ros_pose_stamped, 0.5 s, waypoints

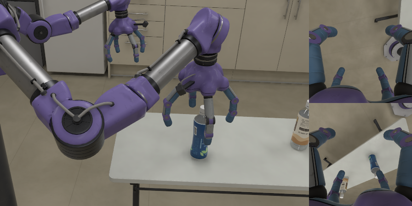R 506 -539 326, 4 1 -100, 46 88 3, 161, tips 0 -93 179, 88 0 179, 0 88 179, -88 0 179. L 736 237 192, 7 -11 -99, -3 -99 11, 161, tips 0 93 179, 88 0 179, 0 -88 179, -88 0 179. Camera -117 -1163 883, 51 69 -51, 82 -58 4
right_pose: {position: {x: 0.5056, y: -0.5388, z: 0.3257}, orientation: {x: 0.240, y: 0.971, z: 0.010, w: 0.016}}
right_gripper: {position: 0.1609}
right_thumb: {thumb_x: 0.0000, thumb_y: -0.0929, thumb_z: 0.1790}
right_index: {index_x: 0.0876, index_y: 0.0000, index_z: 0.1791}
right_middle: {middle_x: 0.0001, middle_y: 0.0876, middle_z: 0.1791}
right_ring: {ring_x: -0.0876, ring_y: 0.0000, ring_z: 0.1791}
left_pose: {position: {x: 0.7364, y: 0.2371, z: 0.1921}, orientation: {x: 0.998, y: -0.015, z: 0.035, w: 0.055}}
left_gripper: {position: 0.1608}
left_thumb: {thumb_x: 0.0000, thumb_y: 0.0926, thumb_z: 0.1792}
left_index: {index_x: 0.0878, index_y: 0.0000, index_z: 0.1791}
left_middle: {middle_x: 0.0000, middle_y: -0.0878, middle_z: 0.1791}
left_ring: {ring_x: -0.0878, ring_y: 0.0000, ring_z: 0.1791}

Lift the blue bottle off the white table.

right_pose: {position: {x: 0.5358, y: -0.5130, z: 0.3143}, orientation: {x: 0.231, y: 0.972, z: 0.020, w: 0.039}}
right_gripper: {position: 0.1251}
right_thumb: {thumb_x: 0.0000, thumb_y: -0.0764, thumb_z: 0.1790}
right_index: {index_x: 0.0656, index_y: 0.0000, index_z: 0.1790}
right_middle: {middle_x: 0.0001, middle_y: 0.0656, middle_z: 0.1790}
right_ring: {ring_x: -0.0656, ring_y: 0.0000, ring_z: 0.1790}
left_pose: {position: {x: 0.7353, y: 0.2015, z: 0.1909}, orientation: {x: 0.983, y: -0.039, z: 0.092, w: 0.154}}
left_gripper: {position: 0.1312}
left_thumb: {thumb_x: 0.0000, thumb_y: 0.0771, thumb_z: 0.1792}
left_index: {index_x: 0.0731, index_y: 0.0000, index_z: 0.1791}
left_middle: {middle_x: 0.0000, middle_y: -0.0731, middle_z: 0.1790}
left_ring: {ring_x: -0.0731, ring_y: 0.0000, ring_z: 0.1790}
